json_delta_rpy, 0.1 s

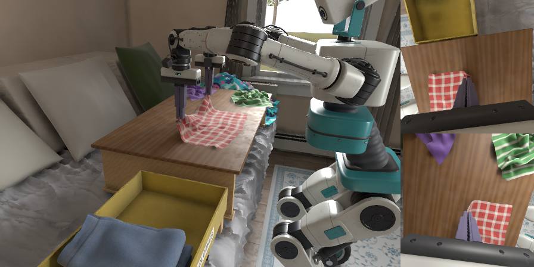R 578 -163 855, 2 0 -100, -100 -2 -2, 2. L 570 186 854, 1 0 -100, 100 2 1, 2. Base. Camera 193 1060 1184, 30 -87 -39, -94 -33 2

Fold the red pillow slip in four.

{"right": {"position": {"x": 8.1, "y": -0.1, "z": -7.6}, "rotation": {"roll": 0.1, "pitch": 0.1, "yaw": 0.0}, "grip": 0.00}, "left": {"position": {"x": 8.2, "y": -0.1, "z": -7.6}, "rotation": {"roll": -0.1, "pitch": 0.4, "yaw": 0.0}, "grip": 0.03}}
